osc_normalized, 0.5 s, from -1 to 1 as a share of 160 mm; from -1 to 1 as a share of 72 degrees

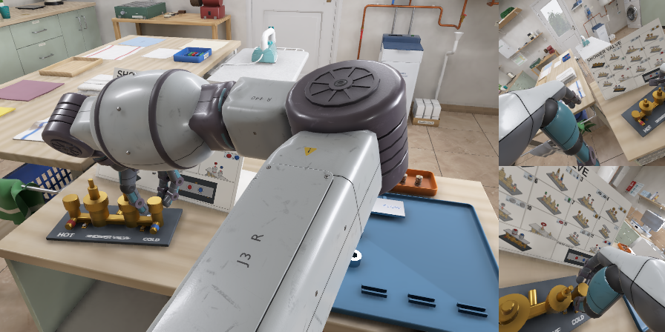R 751 6 74, 0 -1 -100, 82 -57 1, 29, tips 21 33 153, 34 82 155, 9 82 155. L 674 350 314, 0 0 -100, -100 0 0, 119, tips 21 14 152, 30 -130 154, 6 -130 154. Camera 165 -341 547, 84 19 -51, 22 -98 -1

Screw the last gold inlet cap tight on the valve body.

[-0.002, -0.006, -0.003, 0.003, 0.001, 0.703, 0.50, 0.000, 0.000, -0.001, 0.000, 0.000, 0.000, -0.001, 0.005, -0.006, 0.000, -0.001, 0.000, 0.000, 0.000, 0.000, -1.00, 0.000, 0.000, 0.000, 0.000, 0.000, 0.000, 0.000, 0.000, 0.000]
